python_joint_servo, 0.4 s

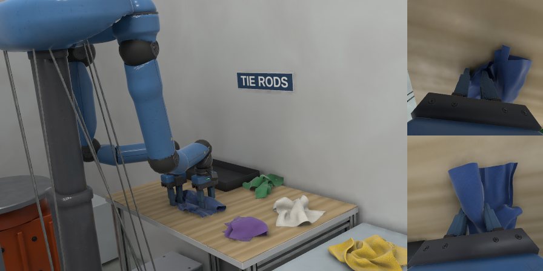R joints -30 6 82 0 -87 -59, 415 -19 877, 0 0 -100, -100 1 0, 38. L joints -22 -9 97 0 -88 -69, 353 106 873, 0 0 -100, 100 -1 0, 27. Torso joints 845. Base. Camera -632 -1452 1544, 58 78 -22, 79 -61 -9
right.servo_j([-0.530, 0.099, 1.425, 0.000, -1.522, -1.029])
right.gripper.move(0.038)
left.servo_j([-0.380, -0.162, 1.697, 0.003, -1.535, -1.199])
left.gripper.move(0.027)
torso.move(0.845)
base.move(0.000, 0.000, 0.000)

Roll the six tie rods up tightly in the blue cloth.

right.servo_j([-0.529, 0.102, 1.418, 0.002, -1.522, -1.030])
right.gripper.move(0.034)
left.servo_j([-0.376, -0.155, 1.684, 0.002, -1.526, -1.203])
left.gripper.move(0.020)
